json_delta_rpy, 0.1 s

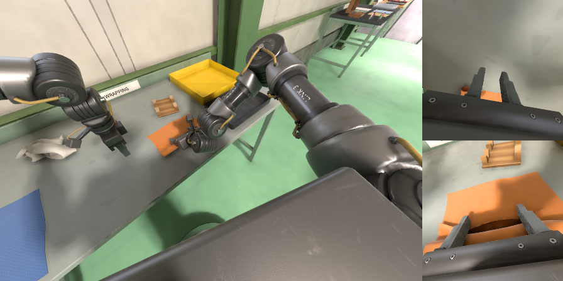R 572 -55 21, 80 30 -53, 35 -94 0, 89. L 519 164 86, 0 0 -100, 94 34 0, 29. Base. Head -22 52. Camera 120 -28 523, 57 -23 -79, -37 -93 0

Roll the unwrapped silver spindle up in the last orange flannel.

{"right": {"position": {"x": 1.4, "y": 0.1, "z": -1.3}}}
